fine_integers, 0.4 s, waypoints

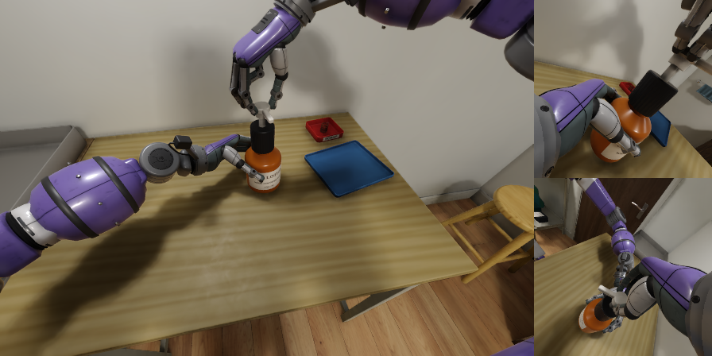R 530 -102 218, -2 0 -100, -8 100 0, 23, tips 15 26 124, 24 63 125, 5 64 125, -10 43 56. L 536 -103 68, -36 -84 -40, -92 40 -1, 79, tips 15 6 125, 21 -87 126, 4 -88 126, -12 -87 122. Base. Head -15 48. Camera 183 -20 411, 64 -17 -75, -26 -97 0
52987,-10153,21815,1327,-31225,25,2257,1491,2569,12430,2354,6292,12522,525,6360,12491,-991,4265,5568,53627,-10325,6799,11287,-17319,7455,7866,1544,617,12471,2117,-8716,12563,443,-8783,12610,-1222,-8722,12205,0,0,0,-2608,8408

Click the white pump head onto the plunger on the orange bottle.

52986,-10148,21516,1327,-31229,21,1012,1490,2509,12381,2355,6299,12523,525,6367,12496,-989,4269,5561,53535,-10326,6505,11314,-17320,7344,7659,1578,671,12409,2118,-8726,12565,441,-8793,12614,-1216,-8730,12205,-40,-16,3,-2608,8407
